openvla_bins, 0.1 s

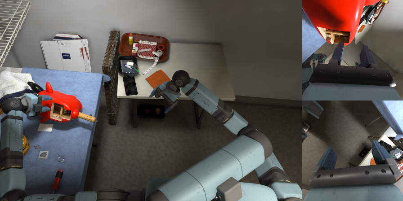R 45 8 1254, -50 60 63, -69 -72 13, 94. L -504 13 1268, 53 -9 84, 28 -92 -27, 46. Camera 1291, 7 -58 -81

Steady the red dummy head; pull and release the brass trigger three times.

128 128 128 128 128 128 255 132 127 136 130 128 128 124
